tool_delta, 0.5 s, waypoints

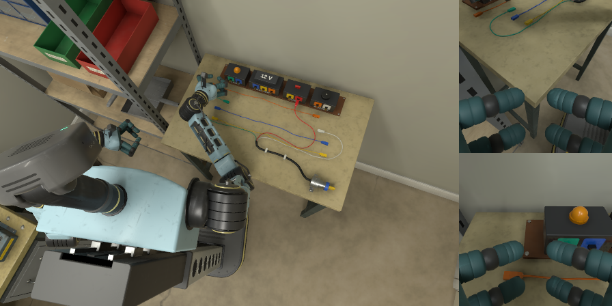R -169 916 611, 33 46 82, 93 0 -37, 18, tips 19 -17 109, 19 17 109, -19 17 109, -19 -17 109. L -450 891 365, 78 57 24, 30 0 -95, 17, tips 19 17 109, 19 -17 109, -19 -17 109, -19 17 109. Base. Camera 983, -12 94 31, 99 13 0

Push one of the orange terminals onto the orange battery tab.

R479465512501501500501t500501500i500500500m500500500r500501500 L500500500500500500501t500500500i500500500m500500500r500500500 B500501500
